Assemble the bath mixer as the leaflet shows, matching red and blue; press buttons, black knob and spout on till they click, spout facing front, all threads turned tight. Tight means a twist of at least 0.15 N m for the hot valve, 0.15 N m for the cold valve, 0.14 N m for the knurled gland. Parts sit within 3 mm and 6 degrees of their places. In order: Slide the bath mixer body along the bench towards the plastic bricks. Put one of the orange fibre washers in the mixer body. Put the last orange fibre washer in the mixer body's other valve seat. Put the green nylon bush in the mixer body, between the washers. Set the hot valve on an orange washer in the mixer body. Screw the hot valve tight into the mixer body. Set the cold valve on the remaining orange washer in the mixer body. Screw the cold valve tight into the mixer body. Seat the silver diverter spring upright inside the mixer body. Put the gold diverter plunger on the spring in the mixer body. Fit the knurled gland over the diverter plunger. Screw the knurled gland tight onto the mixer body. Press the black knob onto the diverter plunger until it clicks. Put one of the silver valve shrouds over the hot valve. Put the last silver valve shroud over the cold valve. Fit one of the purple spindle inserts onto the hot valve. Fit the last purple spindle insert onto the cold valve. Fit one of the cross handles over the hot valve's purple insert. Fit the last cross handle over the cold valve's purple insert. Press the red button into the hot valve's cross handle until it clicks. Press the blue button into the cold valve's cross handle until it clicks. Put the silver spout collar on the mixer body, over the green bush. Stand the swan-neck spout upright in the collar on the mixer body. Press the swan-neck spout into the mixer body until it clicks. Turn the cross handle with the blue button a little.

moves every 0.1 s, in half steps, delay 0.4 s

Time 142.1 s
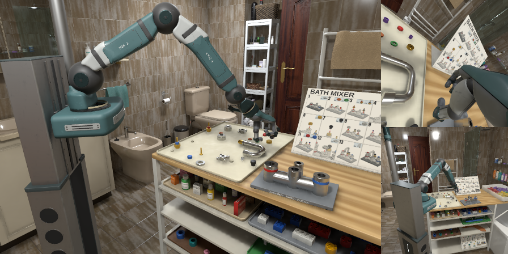C518 R572594491512599488596491526018t516523606i517569607m506543574e481479479

R458518604516498506500
R458518602514498505500
R458520602513498507500
R456522602515498508500
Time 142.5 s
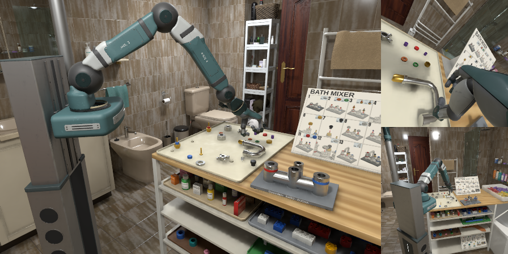C518 R564597513509600500596491525018t517524606i517570608m506543574e479477488

R456522602513498507500
R456522602513498507500
R458522602513500507500
R458522602513500509500
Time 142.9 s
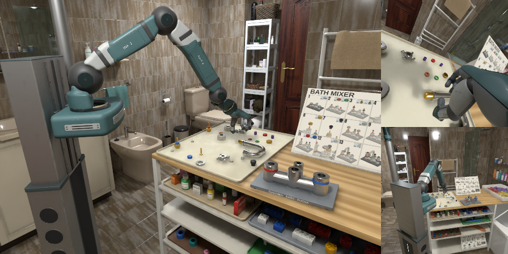C518 R555601534504599509596493526018t517524606i517571608m506544575e477479498

R458522600513500509500
R458522598511500509500
R464524579509498507500
R477526550
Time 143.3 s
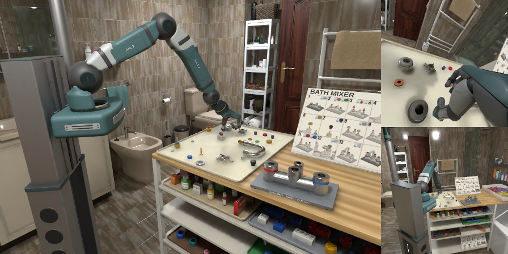C518 R547605555499598519597496526018t517524606i517571608m506544575e476483508

R490522523504500500500
R497512508
hold
R498500500500500500500
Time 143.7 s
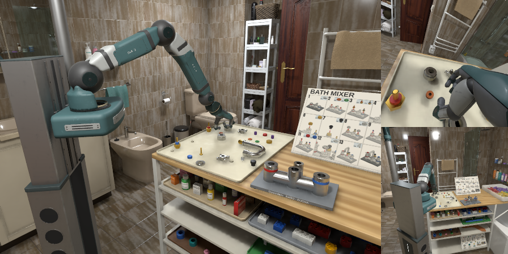C518 R539610573493596526596500527018t517524606i517571608m506544575e473488518

hold
R500498500
hold
hold
hold
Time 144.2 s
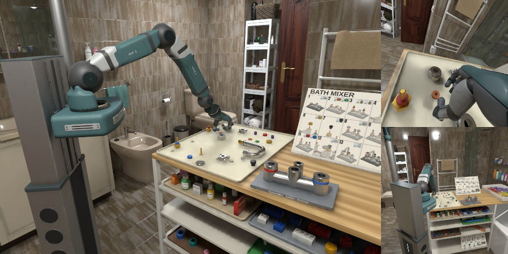C518 R538613574493596527596500526018t517524606i517571608m506544575e473491519

R495510512500498500500
R492518521500496500500
R494526520
R497528508
R500518502
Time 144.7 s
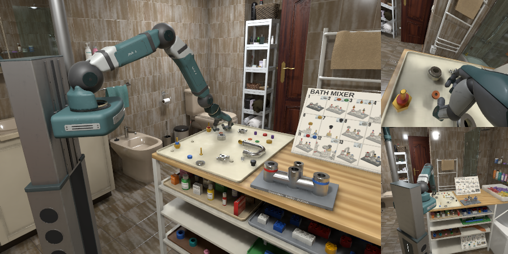C518 R538612575493596527596500526018t517524606i517571608m506544575e473491519

hold
hold
Rt500505500i500495500
hold
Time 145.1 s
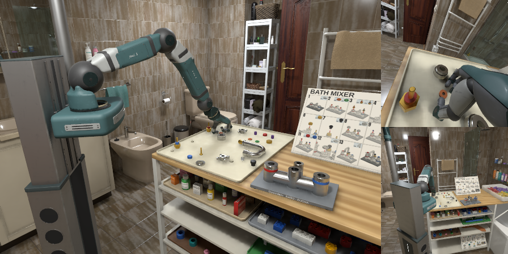C518 R537618578492596527596500528018t517524606i517571608m506544575e474495522

hold
Ri500495500
Ri500495500
Rt500501500i500495500
Rt500503500i500495500
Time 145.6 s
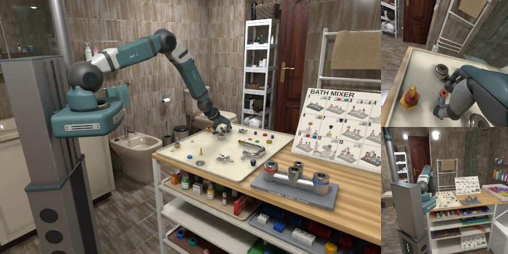C518 R537618578492596527596500528014t517527606i517567608m506544575e474496522

Rt500504500i500495500
Rt500501500i500499499
Rt500501499i500498498m500500499
Rt501502499i501497498m500500497
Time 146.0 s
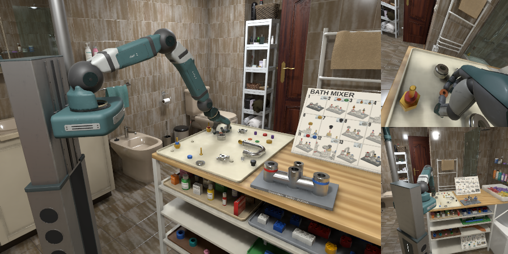C518 R537618578492596527596500528009t517529606i518562608m506544575e474496522

Rt500502499
Rt500503499i501496499m500500497
Rt500502499m500500497
Rm500500497
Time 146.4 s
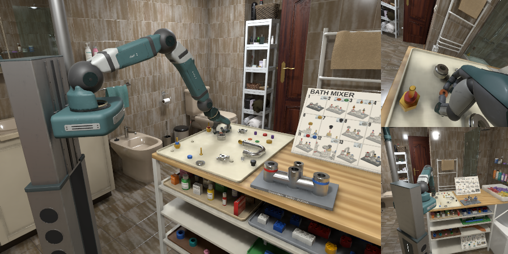C518 R537618578492596527596500528007t517530606i518561608m506544574e474496522

R500500500m500500497
R500492500m500500497
R500484496m500500497
R504470484500502500500t499500499i500497498
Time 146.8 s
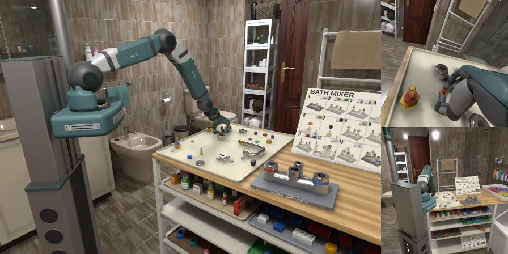C518 R537618578492596527596500528006t518531606i518561608m506544571e474496522

R508462465500506500500m500501500
R516460435500510500500m500500501
R523466410500516500500t500501499m500500502
R524468396500518500500
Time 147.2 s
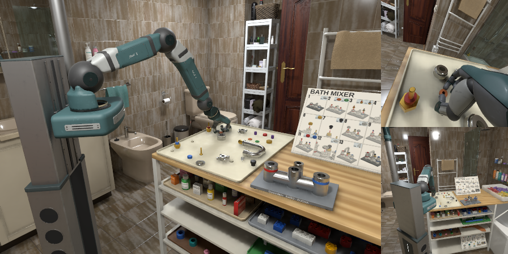C518 R537616578492596527596500528006t518531607i518561608m506544567e474495522

R525468392500518500500
R527470392500520502500
R527470392500520502500t500502499
R527472390498520500500i501496499m500500499
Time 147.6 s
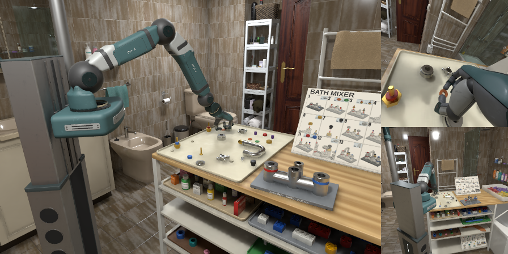C518 R540609565494596528598500521007t517530607i518561608m506544567e474486515

R527472390498520500500t500503498m500500498
R529474390500520500500
R529478390500522500500m500501498
R527482388500522500500
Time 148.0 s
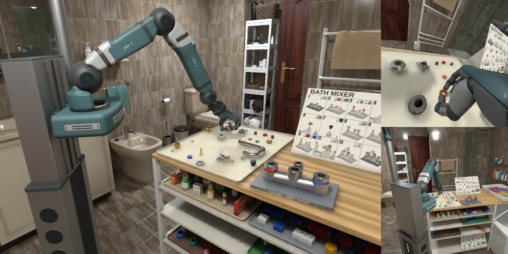C518 R545602544498596528600500507007t518530607i518561608m506544568e475478504

R527484386498522500500
R527486386498522500500t499501499i500496498
R525490386500522500500m500499501
R527492386500522500500t499500499i500497498
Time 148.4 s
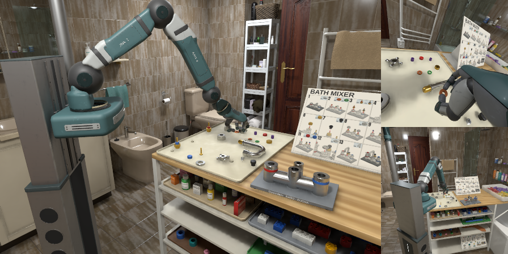C518 R550597522503596528600500492006t518531606i518561609m506544566e475473493

R527496386498520500500m500499502
R527498386498520502500t500501499
R525500386500520500500
R526500384500522500500
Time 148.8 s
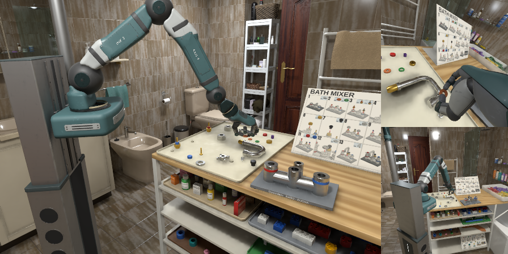C518 R556594499507596528597500476007t518531607i518561609m506545565e475471482

R526500384500520500500
R525500388500518500500
R522504398498518500500
R515514427500512500500
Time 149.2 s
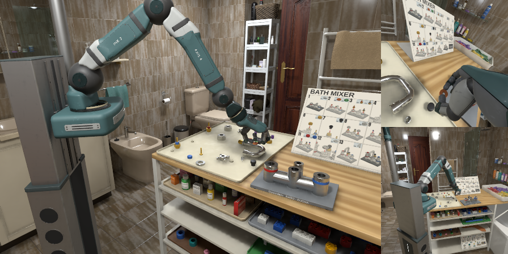C518 R561593476510596526593500462006t517531607i518561608m506544567e477472472

R508522461
R502518484498502498500
hold
hold
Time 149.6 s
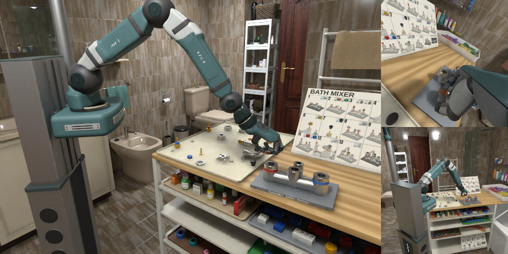C518 R566594454514596524586500450006t518531607i518561608m506544567e478475462

hold
hold
hold
hold
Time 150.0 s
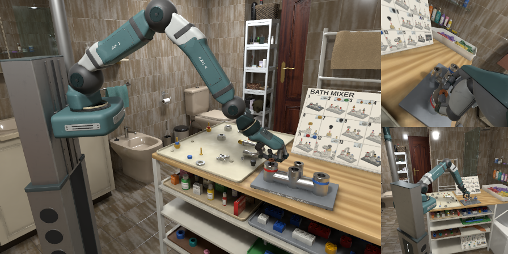C518 R567597449515596524585500447006t518531607i518561608m506544567e480478460

R500508500
R500514500
R500516500
R500512500
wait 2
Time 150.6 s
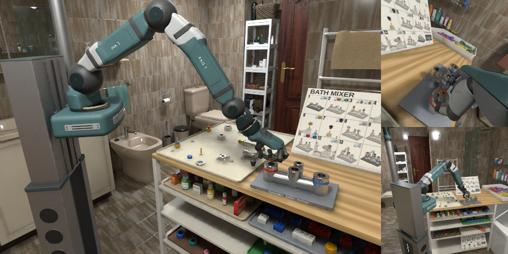C518 R567597449515596524585500447006t518531607i518561608m506544567e480478459

hold
Rt500500499i500498499
Rt500500499i500499500
Rt500498500i500502500
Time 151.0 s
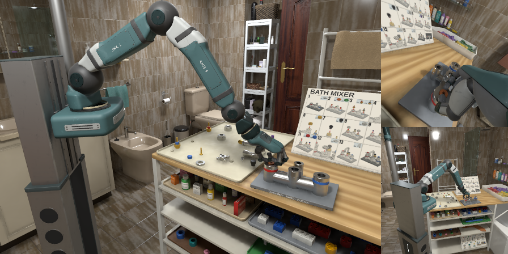C518 R567600449515596524585499447006t518531607i518561608m506544567e481480459

Rt500496501i500505500
Rt499491501i499511499m500500502
Rt499494501i499508499m500500504
Rt499495500m500500505
Rm500500505
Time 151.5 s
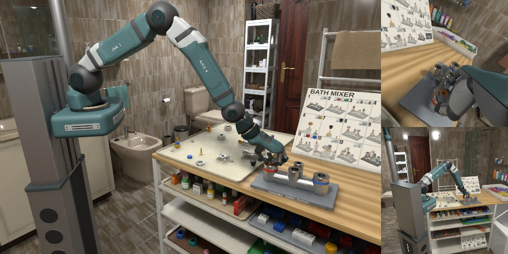C518 R567600449515596524585500447007t518530606i518561608m506544567e481480459

hold
hold
hold
hold
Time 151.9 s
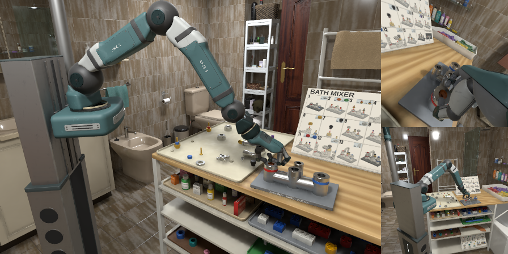C518 R567600449515596524585500447019t517523607i517571607m506543571e481480459

R499490508500498502500
R500474522498494502500t500501500
R503472551496486502500
R504490583494476501500
R506508607492470503500
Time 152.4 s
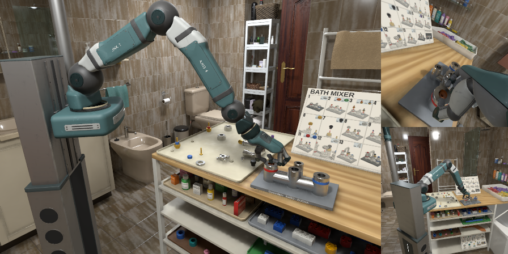C518 R567600449515596524585500448020t517522606i517571607m506543574e481480459

R507516617492468503500
R507516617492468501500
R506516619492468501500
R504516619492468501500
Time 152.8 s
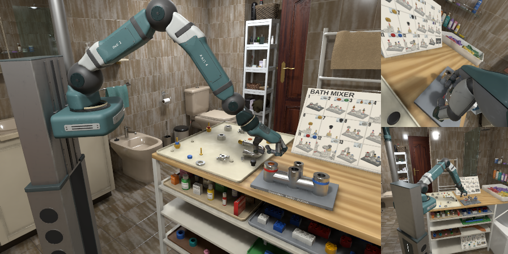C518 R568596461511597522591499459019t517523606i517571607m506543574e480477464

R504516619492468501500
R504518619492468501500
R506516619492468499500
R504516619492468499500
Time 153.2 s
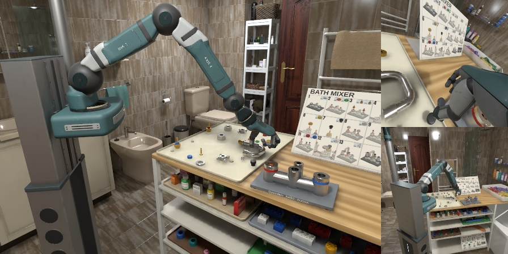C518 R569600485504598517598499481019t517523606i517571607m506543574e482480475

R504516619492468499500
R504516619492468499500
R504516619492470499500
R505516617492470497500
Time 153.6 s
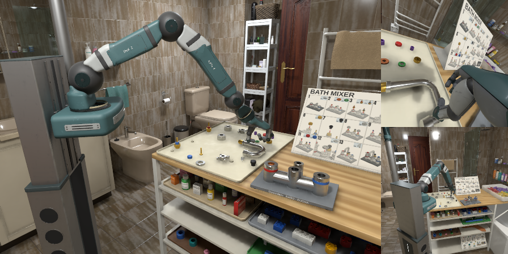C518 R570603509501599511600499504019t517523606i517571607m506543574e484485486

R503516613492472497500
R501520593494478497500
R500524558496486498500
R499522528
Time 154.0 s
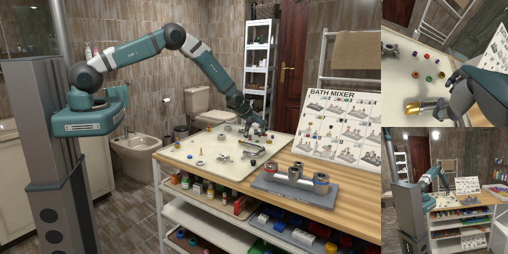C518 R572607532499600504597500526019t517523606i517571607m506543574e485492498

R499512510500498500500
hold
hold
hold
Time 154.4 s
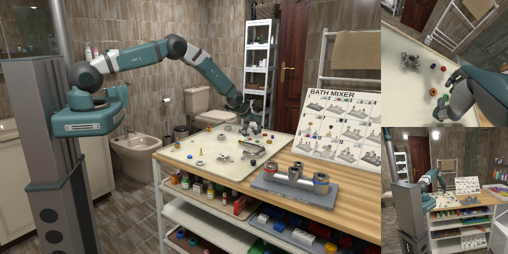C518 R572612548500600500592500540019t517523606i517571607m506543574e485502506

hold
R495510508500498500500
R492520515
R493526511500498500500
R497524506
R498516500
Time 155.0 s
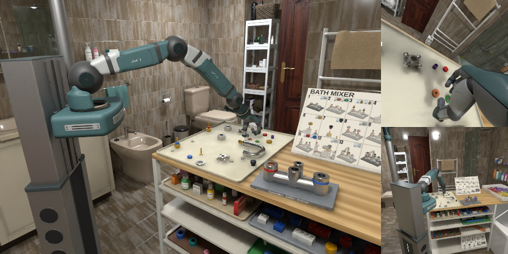C518 R572612549500600500592500540019t517523606i517571607m506543574e485503507

hold
R500500500
hold
Rt501505500i501496501
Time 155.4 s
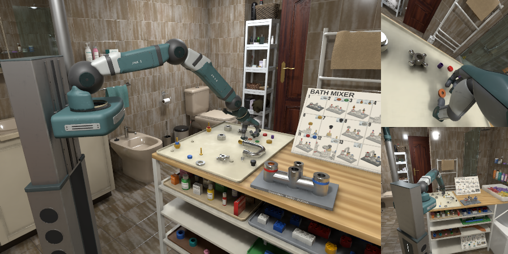C518 R571617551500600500591500541019t517523606i517571607m506543574e485507508

Ri500496501
Ri500495500
Rt500502500i500495500
Ri501495500
Rt500502500i501495500
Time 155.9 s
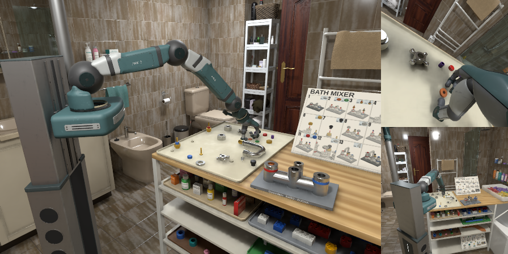C518 R571618551500600500591500541018t517524606i517570607m506543574e486507508

Rt500503500i500495500
Rt500504500i500495500
Rt500500499i500499499
Rt500502498i500497498m500500498
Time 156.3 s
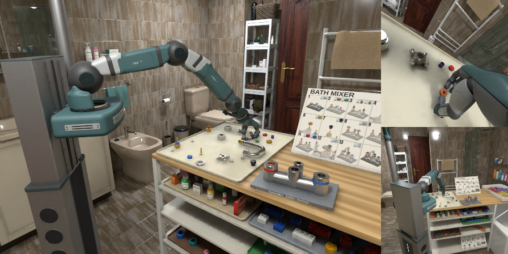C518 R571618551500600500591500541010t517528607i518564608m506543574e486507508

Ri501497498m500500497
Rt501504499i501496499m500500497
Rt500503499m500500497
Rm500500497
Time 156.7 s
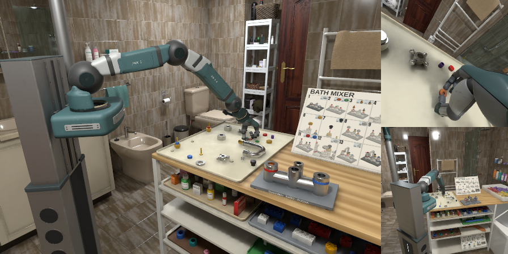C518 R571618551500600500591500541007t517530607i518561608m506543574e486507508

Rm500500497
R500500500
R500494500i500495498m500500497
R500484498
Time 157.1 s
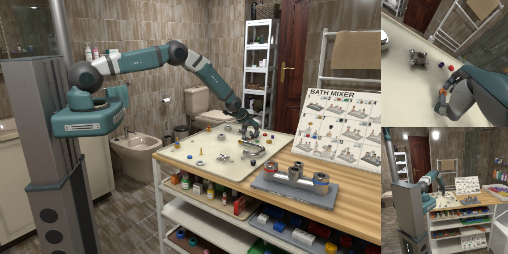C518 R571618551500600500591500541007t518530606i518561608m506544570e486507508

R503470486500502500500
R509462469500504500500m500501498
R516462439500510500500
R521466414500514500500
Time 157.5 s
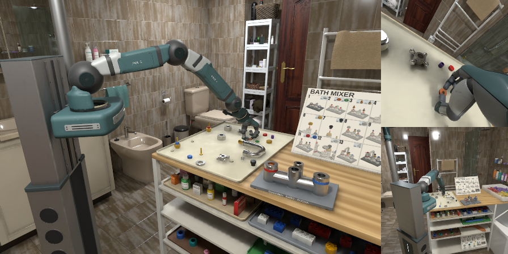C518 R571617551500600500591500541006t518531606i518561608m507544567e485507508

R524466400500516500500
R524468396500518500500
R525470394500518500500
R525470394500518500500
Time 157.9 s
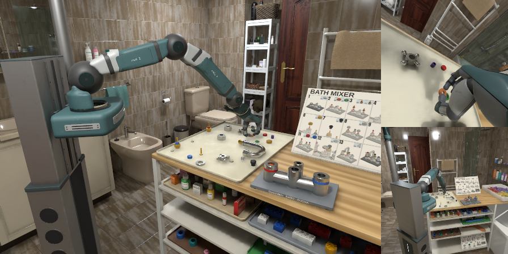C518 R573611545500600500593500538006t518531607i518561608m507544564e485501505

R527470394500516502500
R525472394498516502500
R525474392500516500500
R525478392500518500500
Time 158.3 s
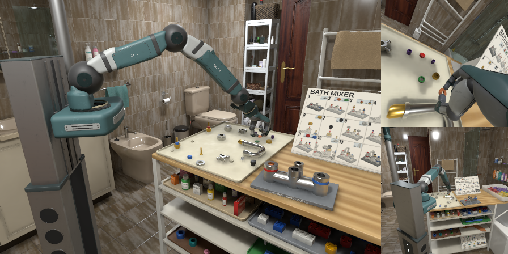C518 R577604524500600500597500526006t518531607i518561608m507545564e486493495

R527480392500518500500
R527482390500518500500
R525486390500516500500
R525490390500516500500
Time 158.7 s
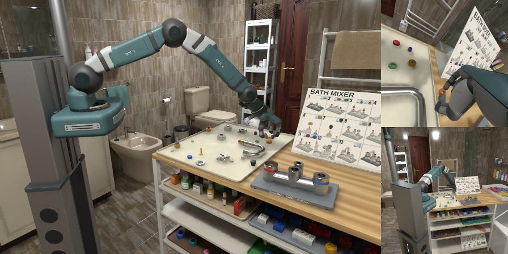C518 R582598502500600500599500514006t518531607i518561608m507545564e486489485

R525492390500516500500
R525496390500516500500
R525498390500516500500
R525500390500516500500
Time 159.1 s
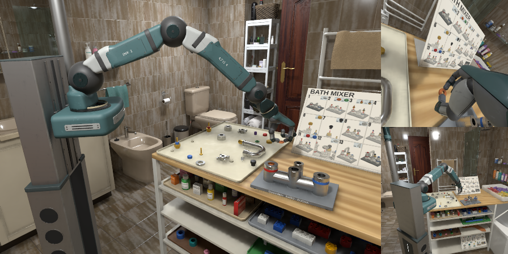C518 R587594480500600500600500501006t518531607i518561608m507545564e487490475

R525500390500516498500
R525500390498516498500
R525500394498514500500t498501499i501495497
R522504402500512500500
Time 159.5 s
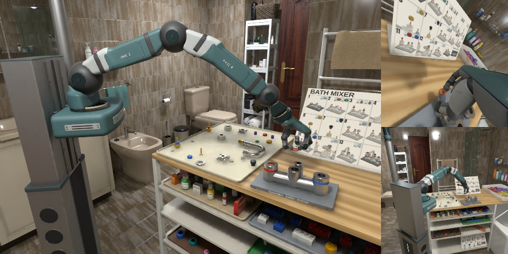C518 R592593458499600500599501489006t518531607i518561608m507545564e489494465

R515516431500510500500
R508522465
R501516488
R500506496
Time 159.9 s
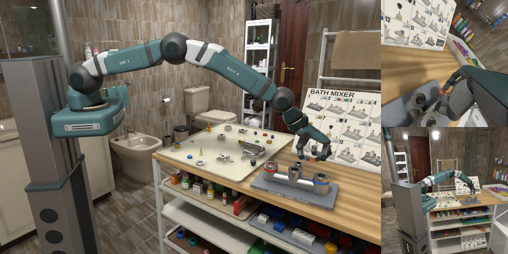C518 R597593436500600500598500478006t518531607i518561608m507545564e490504456

R500500498
hold
hold
hold
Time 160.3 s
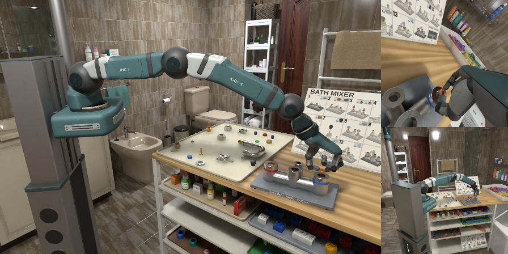C518 R599597427499600500597501474007t517531607i518561608m507545564e491513452

hold
R500506500
R500514500
R500516500
R500512500
R500506500
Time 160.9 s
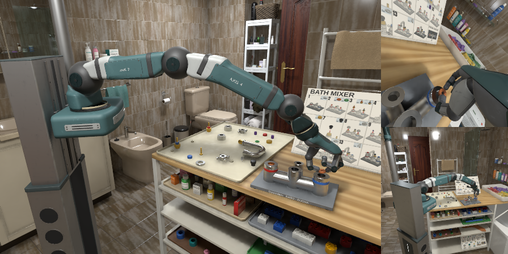C518 R599597427500600500597500474007t517531607i518561608m507545564e491513452

hold
hold
Rt500501499i501497498
Ri500499500
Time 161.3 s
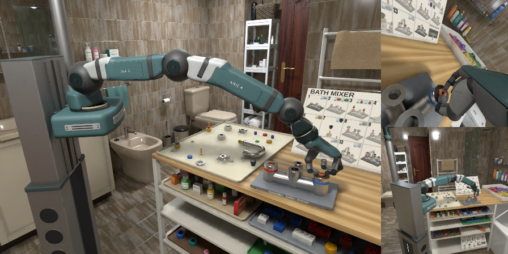C518 R599599427499600500597501474007t517531607i518561608m507545564e491515452

Rt500499500i500501500
Rt499496501i499503500
Rt499494501i499506500
Rt500495500i499508500m500499504
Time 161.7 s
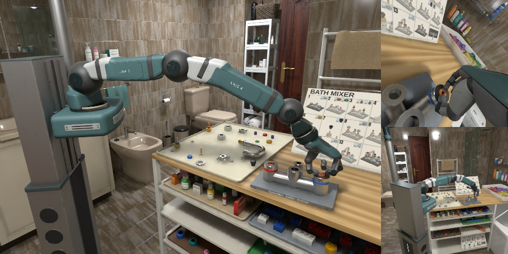C518 R599600427500600500597500474007t517530607i518561608m507545564e491515452

Rt500497499m500500506
Ri500503500m500500506
Rt500500499m500500506
hold
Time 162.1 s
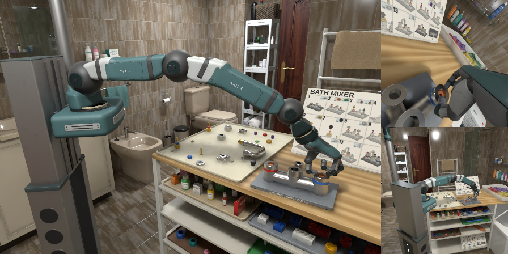C518 R599600427500600500597500474013t516526608i517565608m507545564e491515452

hold
Rm500500501
R500496500m500500501
R498476500
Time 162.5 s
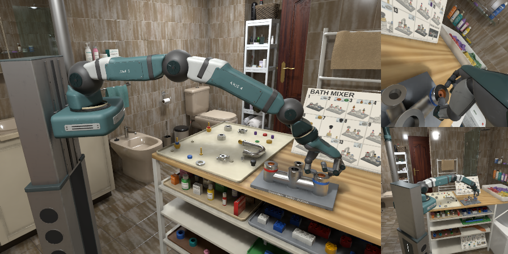C518 R599600427500600500597500474017t517524606i517569608m507544572e491515452

R498458500
R500464500
R500486500
R500498500500500500500
R500500500
